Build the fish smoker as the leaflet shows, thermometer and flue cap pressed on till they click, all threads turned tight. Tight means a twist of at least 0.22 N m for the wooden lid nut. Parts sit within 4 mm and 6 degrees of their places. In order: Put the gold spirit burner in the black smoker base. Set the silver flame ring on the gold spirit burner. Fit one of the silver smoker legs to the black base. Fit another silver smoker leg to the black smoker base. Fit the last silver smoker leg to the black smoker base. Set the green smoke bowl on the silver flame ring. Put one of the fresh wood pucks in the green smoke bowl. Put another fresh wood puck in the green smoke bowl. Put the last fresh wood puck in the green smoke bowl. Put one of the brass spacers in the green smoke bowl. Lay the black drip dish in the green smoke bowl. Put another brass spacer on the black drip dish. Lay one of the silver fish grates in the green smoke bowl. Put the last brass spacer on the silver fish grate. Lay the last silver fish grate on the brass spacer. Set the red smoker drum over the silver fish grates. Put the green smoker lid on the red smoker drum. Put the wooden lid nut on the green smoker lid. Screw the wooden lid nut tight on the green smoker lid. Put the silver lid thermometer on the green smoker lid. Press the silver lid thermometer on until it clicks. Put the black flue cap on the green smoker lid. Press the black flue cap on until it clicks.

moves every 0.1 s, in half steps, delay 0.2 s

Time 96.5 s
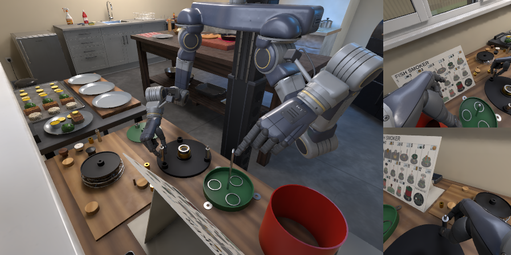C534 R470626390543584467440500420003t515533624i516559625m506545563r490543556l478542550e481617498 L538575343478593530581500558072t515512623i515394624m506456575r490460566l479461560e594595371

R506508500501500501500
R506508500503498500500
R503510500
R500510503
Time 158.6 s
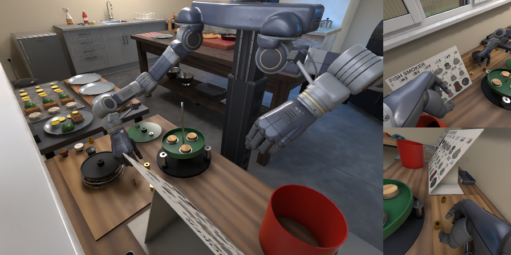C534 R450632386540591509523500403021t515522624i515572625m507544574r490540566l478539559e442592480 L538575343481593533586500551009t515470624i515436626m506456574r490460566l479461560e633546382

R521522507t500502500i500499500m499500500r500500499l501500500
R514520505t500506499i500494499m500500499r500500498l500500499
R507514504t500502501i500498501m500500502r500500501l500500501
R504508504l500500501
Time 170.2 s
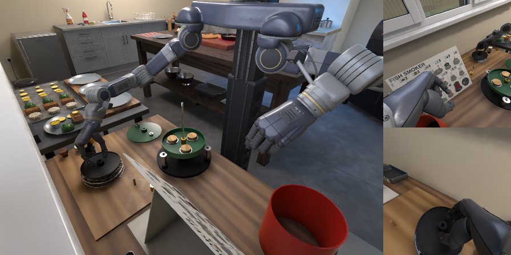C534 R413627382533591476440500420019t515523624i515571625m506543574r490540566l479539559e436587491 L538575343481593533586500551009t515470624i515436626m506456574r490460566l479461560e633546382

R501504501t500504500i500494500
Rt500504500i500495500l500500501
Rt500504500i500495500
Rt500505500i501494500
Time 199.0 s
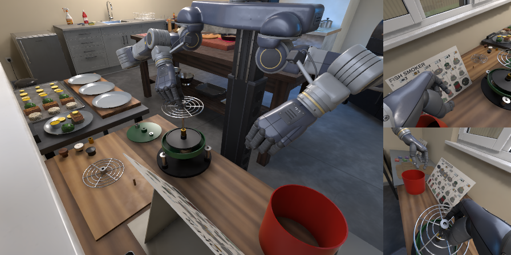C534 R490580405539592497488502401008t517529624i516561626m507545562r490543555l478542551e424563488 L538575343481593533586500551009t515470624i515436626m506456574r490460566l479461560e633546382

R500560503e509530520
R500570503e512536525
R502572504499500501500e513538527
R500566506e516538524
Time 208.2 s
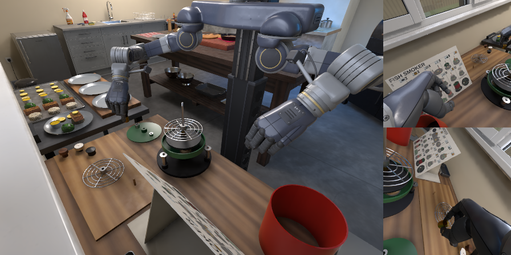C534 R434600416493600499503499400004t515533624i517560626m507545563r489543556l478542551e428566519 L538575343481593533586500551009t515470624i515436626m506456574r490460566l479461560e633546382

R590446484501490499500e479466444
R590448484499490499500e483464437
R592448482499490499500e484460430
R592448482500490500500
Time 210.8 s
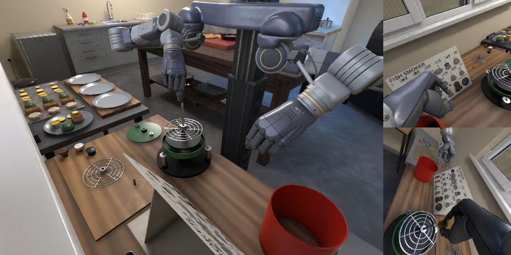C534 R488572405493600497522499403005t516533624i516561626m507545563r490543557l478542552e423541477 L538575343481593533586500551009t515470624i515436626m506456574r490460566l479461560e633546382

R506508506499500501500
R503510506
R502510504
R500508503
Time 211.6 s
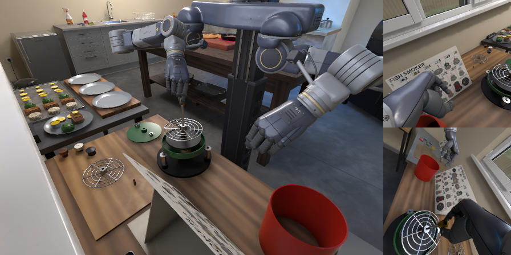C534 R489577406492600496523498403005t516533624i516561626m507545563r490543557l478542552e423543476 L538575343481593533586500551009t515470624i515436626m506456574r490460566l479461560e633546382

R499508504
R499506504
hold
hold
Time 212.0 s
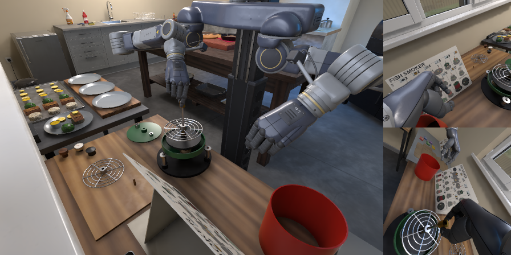C534 R489579406492600496522498403005t516533624i516561626m507545563r490543557l478542552e423545476 L538575343481593533586500551009t515470624i515436626m506456574r490460566l479461560e633546382

R500500503499500499500
R499502501500500492500
R497506503504500482500e498524523
R496510502506498476500
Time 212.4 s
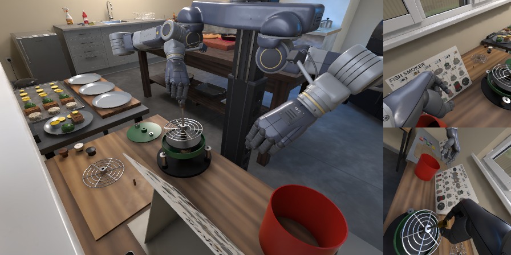C534 R489580405493600496523497403005t516533624i516561626m507545563r490543557l478542552e423545477 L538575343481593533586500551009t515470624i515436626m506456574r490460566l479461560e633546382

R494514500506498470500
R494514500508500466500
R493516502506500467500
R496524502506500473500
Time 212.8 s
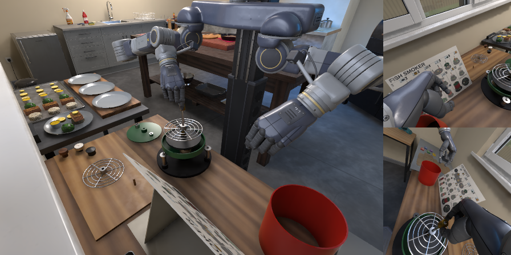C534 R489583405514599501523498403005t516533624i516561626m507545563r490543557l478542552e422554483 L538575343481593533586500551009t515470624i515436626m506456574r490460566l479461560e633546382

R499536501505500477500t500508498i501491497e511544527
R499552501
R500560503
R502546504
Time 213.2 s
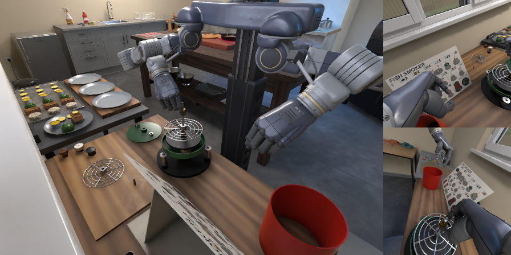C534 R489589405533594505522497403004t515533624i516560625m507545563r490543557l478542552e424565490 L538575343481593533586500551009t515470624i515436626m506456574r490460566l479461560e633546382

R500526503500500500500t501508498
R500514503i501493498
R500508503
hold
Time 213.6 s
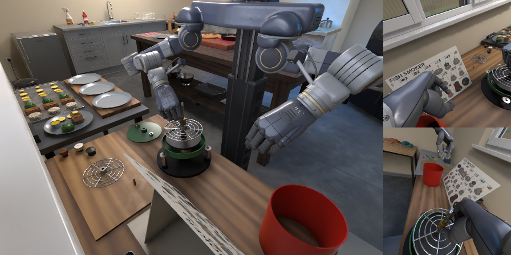C534 R489598405533594505522497403004t515533624i516560625m507545563r490543557l478542552e427572493 L538575343481593533586500551009t515470624i515436626m506456574r490460566l479461560e633546382

R500500503
hold
hold
Rt501506498i501494498
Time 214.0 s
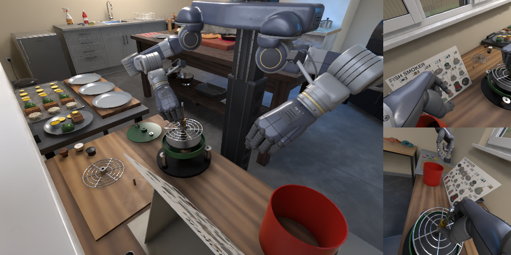C534 R489599405533594505522497403004t515533624i516560625m507545563r490543557l478542552e427572493 L538575343481593533586500551009t515470624i515436626m506456574r490460566l479461560e633546382

Rt500502500i500498500
Rt500499500i500501500
Rt500498500i500502500
Rt500497500i500503500
Rt500497500
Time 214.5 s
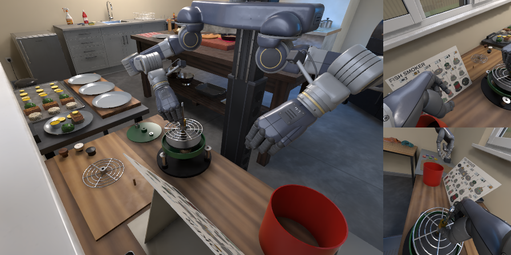C534 R489599405533594505522497403006t515532625i515561626m507545563r490543557l478542552e427572493 L538575343481593533586500551009t515470624i515436626m506456574r490460566l479461560e633546382

Rm500500502r500500502l500500501
Rm500498504r500498504l501498504
Rt500497500i499503500m500497505r500497506
R500498503m500499506r500498505l501497504
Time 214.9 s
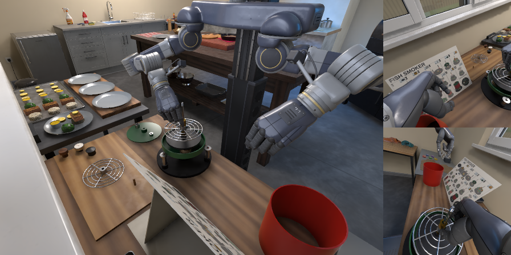C534 R489599405533594505522497403010t515529625i515564626m507545565r490543558l478542552e427572493 L538575343481593533586500551009t515470624i515436626m506456574r490460566l479461560e633546382

R499494501i500503500m500501505r500499504l501499503
R493478499t500497500i500504500
R483462498m499500502r500500502l500500502
R464446494t500497500m499500502e486464498
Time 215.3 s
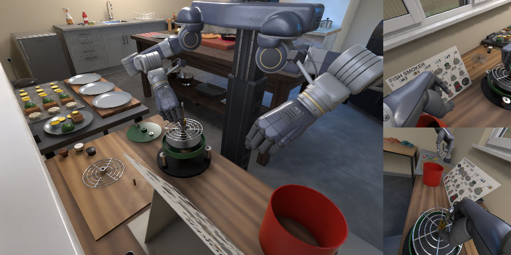C534 R488598405533594505522497403014t515526625i515568626m507543571r490540564l479539558e427572493 L538575343481593533586500551009t515470624i515436626m506456574r490460566l479461560e633546382

R446440490500504500500i500502500m500500502
R426470485500514497500
R410510481500524497500t501499500
R403534480500528497500e505516532
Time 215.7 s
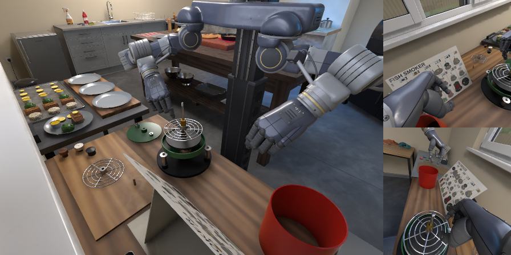C534 R479587402533594504520497402019t515523624i515571626m506543574r490540566l478539559e424565493 L538575343481593533586500551009t515470624i515436626m506456574r490460566l479461560e633546382

R405542481500528497500t500499500
R408546481501530499500t500499500
R410548481501530499500t500498500i500501500
R412552482500530497500t500499500
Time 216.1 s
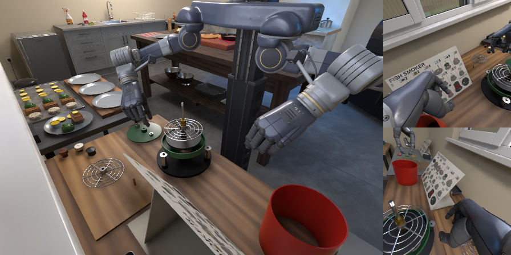C534 R458595397536593497498497400020t515522624i515572626m507543574r490540566l478539559e426569499 L538575343481593533586500551009t515470624i515436626m506456574r490460566l479461560e633546382

R415556482499530499500t500499500e510520507
R419560484499530499500e509516503
R420562485500530497500t500499500i500501500
R423566485501530499500
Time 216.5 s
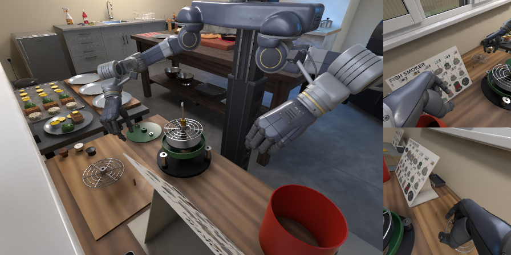C534 R438607393536593489475498403022t515521624i515573626m507543574r490540566l478539559e428574501 L538575343481593533586500551009t515470624i515436626m506456574r490460566l479461560e633546382

R425568483500530500500t500499500
R425568483499530499500t500499500
R426564485500528497500t500499500i500501500e506514476
R440550487500524500500e504506476
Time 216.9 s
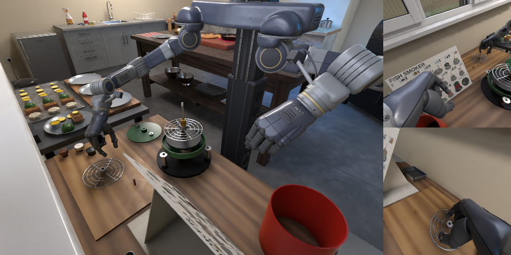C534 R420622389535592481454499411023t515520624i515573626m507543574r490540566l478539559e431579499 L538575343481593533586500551009t515470624i515436626m506456574r490460566l479461560e633546382

R459536491500518500500e504506482
R480518498
hold
hold
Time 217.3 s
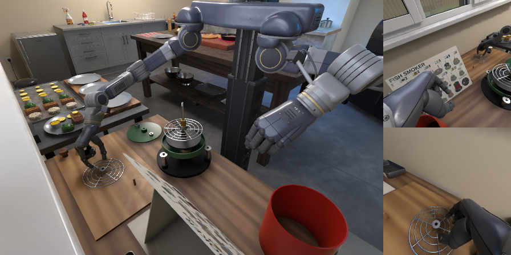C534 R408633386533591476441501420024t515520624i515574626m507543574r490540566l478539559e432581494 L538576343481593533586500551009t515470624i515436626m506456574r490460566l479461560e633546382

hold
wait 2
R500498500
R500496500
hold
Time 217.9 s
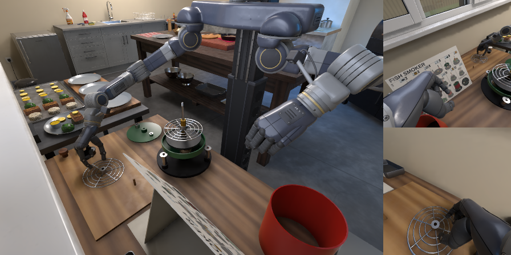C534 R408633386533591476440500420024t515520624i515574626m507543574r490540566l478539559e432582494 L538575343481593533586500551009t515470624i515436626m506456574r490460566l479461560e633546382

hold
hold
R515512493499502501500
R529524484t500501500i500497500
R528526485t500506499i500493499m500500499r500500499
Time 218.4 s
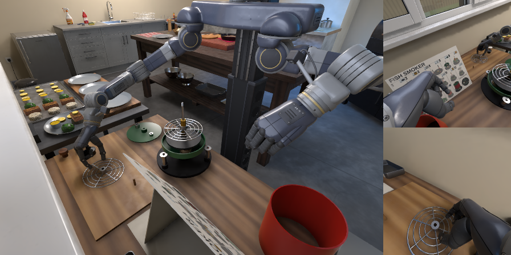C534 R408632385533591476440500420024t515520624i515574626m507543574r490540566l478539559e432581493 L538575343481593533586500551009t515470624i515436626m506456574r490460566l479461560e633546382

R515522493t500504500i500495500m499500500r500500501
R507516498t500504500i500494500
R506508500t500503500i500495500m500500501
Rt500504500i500494499
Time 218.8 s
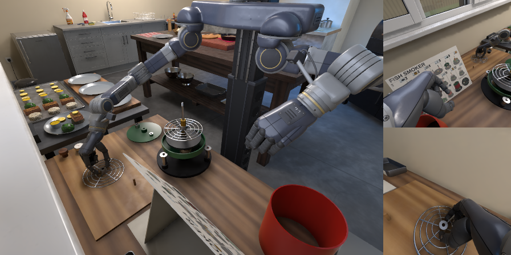C534 R413638382532592476440500420017t515524624i515569625m506543574r490540566l478539559e434584491 L538575343481593533586500551009t515470624i515436626m506456574r490460566l479461560e633546382

R501500501t500504500i500494500
Rt500504500i500495500r500500499
Rt500499500i500499500
Rt501506499i501494498m500500499
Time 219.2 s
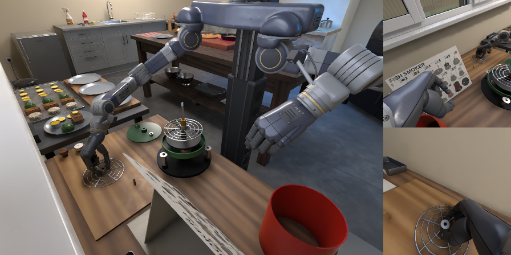C534 R413639382532592475440500420011t515527624i515563625m506543574r490540567l478539559e434585491 L538575343481593533586500551009t515470624i515436626m506456574r490460566l479461560e633546382

Rt501513497i502488496m500500497r500500497l501501498
Rt502517495i503484494l501501497
Rt501516495m500500497r500500497
R500496503t501517495i502483494m500500497r500500497l501501498
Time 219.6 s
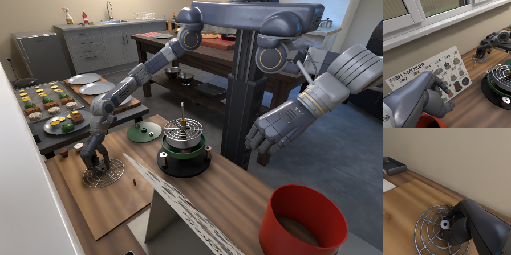C534 R413639382532591475440500420009t515528624i516561625m506543573r490540565l478539559e434585491 L538575343481593533586500551009t515470624i515436626m506456574r490460566l479461560e633546382

R500478503m500500497r500500497l501501498
R500458503499500499500t502517495m500500497r500500497l500500498
R503440506i503484494m500500497r500500497l500500498e482472508
R509426508500498500500
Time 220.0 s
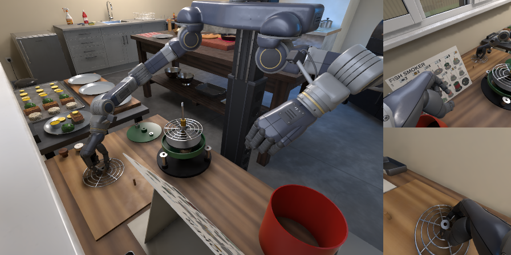C534 R413637382532591475440500420008t515529624i515561625m506544569r490540561l479540555e434584491 L538575343481593533586500551009t515470624i515436626m506456574r490460566l479461560e633546382

R526416511501494499500m500500497r500501497l500501498
R544414514501490499500
R553414517500486500500e485470516
R553412517500486500500m500501498r500501499l500501499e483466515
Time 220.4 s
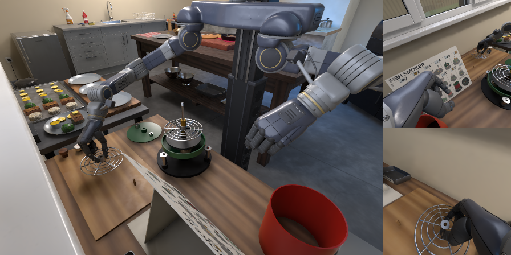C534 R416622383533591476441500419008t515529624i516561625m507544566r490540558l478541553e430578494 L538575343481593533586500551009t515470624i515436626m506456574r490460566l479461560e633546382

R553412517500486500500e483466509
R553414517499486499500e485464505
R553414520500486497500r500502499
R553414520501486499500
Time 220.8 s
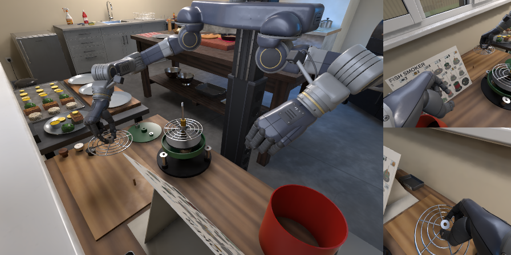C534 R428603387535591479450500414008t515529624i516561625m507545563r490542556l478542551e427571498 L538576343481593533586500551009t515470624i515436626m506456574r490460566l479461560e633546382

R554414518500484500500
R556416517500484500500e487458490
R561424520500486500500e488458492
R571434524499486499500e493464490
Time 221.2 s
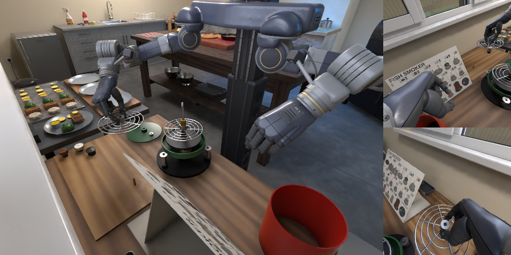C534 R440584390537591483460500409008t515529624i516561625m507545563r490543556l478542551e424563497 L538575343481593533586500551009t515470624i515436626m506456574r490460566l479461560e633546382

R583450526499484499500e496476490
R590470530501484499500t503518495e497484489
R594490532501484499500e500494486
R596504530500484500500e500500486
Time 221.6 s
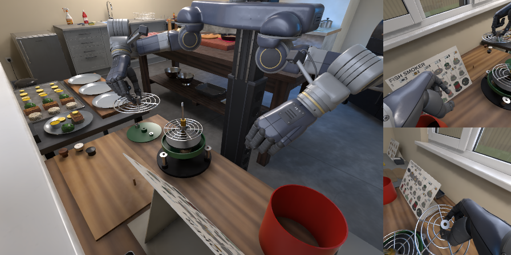C534 R456570395539591487470499405008t515529624i516561625m507545563r490543556l478542551e422555496 L538575343481593533586500551009t515470624i515436626m506456574r490460566l479461560e633546382

R596510530499486499500e502502480
R593512530499488499500e502500477
R574510526500490500500
R553506520500492500500
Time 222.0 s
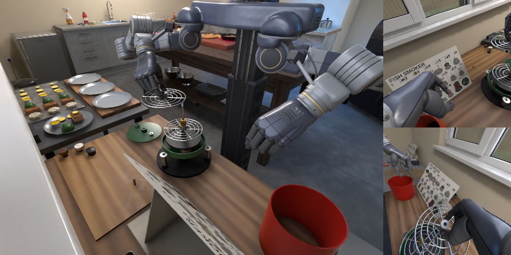C534 R477570401540591492481500402008t515529624i516561625m507545563r490543556l478542551e422554493 L538576343481593533586500551009t515470624i515436626m506456574r490460566l479461560e633546382

R527504512
R507500504501498499500
R500498503
hold
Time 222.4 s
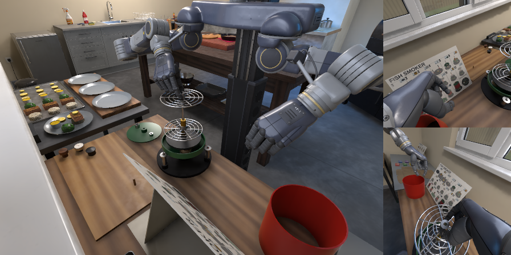C534 R489572405540591494487499401008t515529624i516561625m507545563r490543556l478542551e422554489 L538575343481593533586500551009t515470624i515436626m506456574r490460566l479461560e633546382

hold
hold
R500502503
R500506503
R501510501
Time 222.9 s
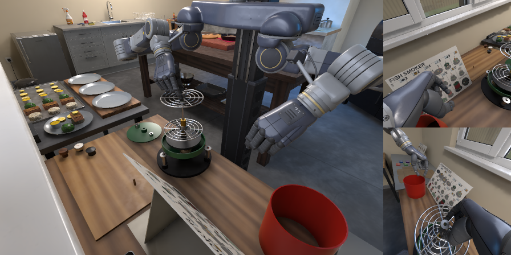C534 R490571405541591495487500401008t515529624i516561625m507545563r490543556l478542551e422554488 L538575343481593533586500551009t515470624i515436626m506456574r490460566l479461560e633546382

R501510501503500500500
R501510501
R501510501
R500508503t504517495i502484495
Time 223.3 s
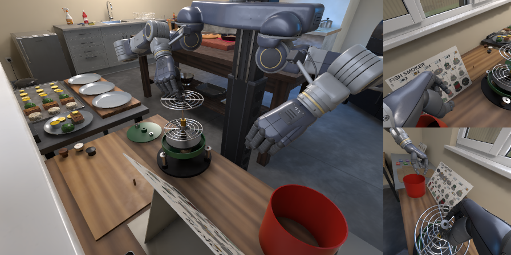C534 R490574405541591496487501401008t515529624i516561625m507545563r490543556l478542551e422555488 L538575343481593533586500551009t515470624i515436626m506456574r490460566l479461560e633546382

R500508503
R500508503
R500508503
R500508503
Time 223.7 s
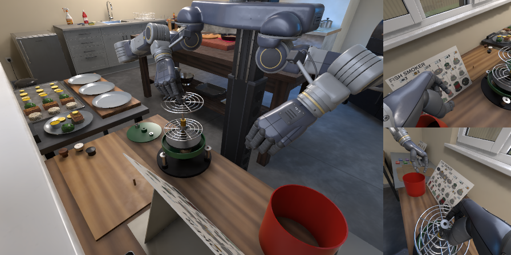C534 R490576405541591496487502401008t517529624i515561626m507545563r490543556l478542551e422557488 L538575343481593533586500551009t515470624i515436626m506456574r490460566l479461560e633546382

R500510503t501517495
R500510503
R500508503
R500508503
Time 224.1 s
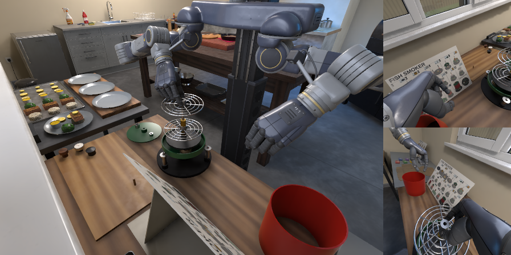C534 R490578405541591496487502401008t517529624i515561626m507545563r490543556l478542551e423558489 L538575343481593533586500551009t515470624i515436626m506456574r490460566l479461560e633546382

R500506503
hold
Rt500517495i503483494
hold
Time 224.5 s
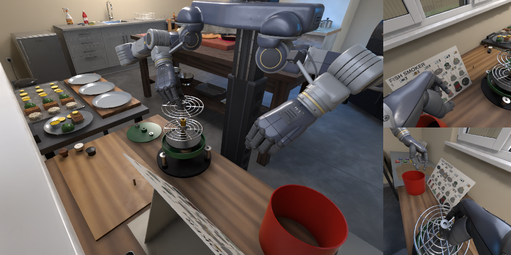C534 R490580405541591496487502401008t517529624i515561626m507545563r490543556l478542551e423560490 L538575343481593533586500551009t515470624i515436626m506456574r490460566l479461560e633546382

hold
hold
hold
R502500504
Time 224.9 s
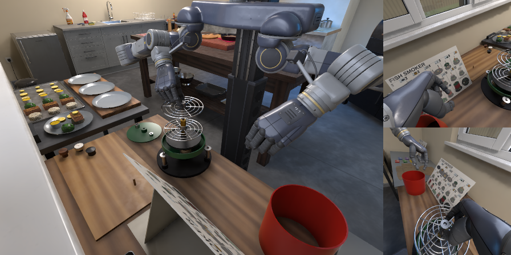C534 R490580405541591496487502401008t516530624i516561626m507545563r490543556l478542551e423560490 L538575343481593533586500551009t515470624i515436626m506456574r490460566l479461560e633546382

hold
hold
hold
R500530503e503510508
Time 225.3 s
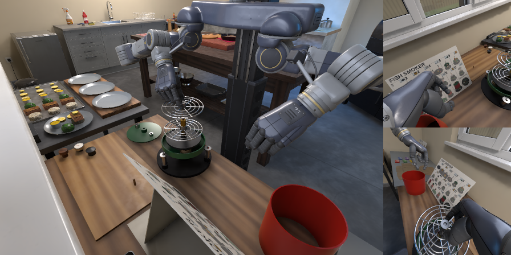C534 R490580405541591496487502401008t516530624i516561626m507545563r490543556l478542551e423560490 L538575343481593533586500551009t515470624i515436626m506456574r490460566l479461560e633546382

R500560503503498500500
R499554504
R499536504
R500524503
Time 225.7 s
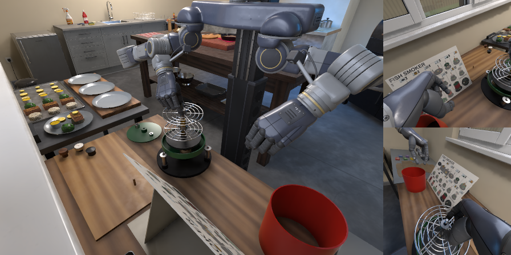C534 R490589405541591498488503401008t516530624i516561626m507545563r490543556l478542551e424563491 L538575343481593533586500551009t515470624i515436626m506456574r490460566l479461560e633546382

R500516503
R500508503
hold
hold
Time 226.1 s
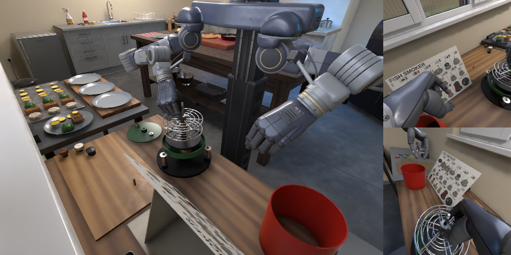C534 R490594405541591498488503401008t516530624i516561626m507545563r490543556l478542551e425567493 L538575343481593533586500551009t515470624i515436626m506456574r490460566l479461560e633546382

Rt500508498i501491497 L507502493494508500500
Rt499500500i500499500 L515504478489516503500
Rt500499500i500502500 L522506468485524505500
Ri500501500 L526510464480528503500
